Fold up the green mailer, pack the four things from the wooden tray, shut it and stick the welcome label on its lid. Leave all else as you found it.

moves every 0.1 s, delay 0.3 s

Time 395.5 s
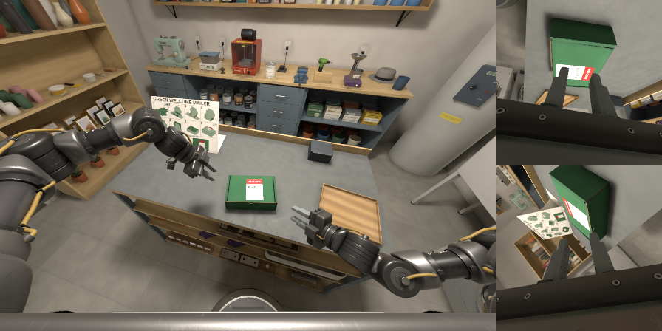C547 R539639320446543572498585447030e639595273 L465629356548587510505486599031e383564312 E500547

done
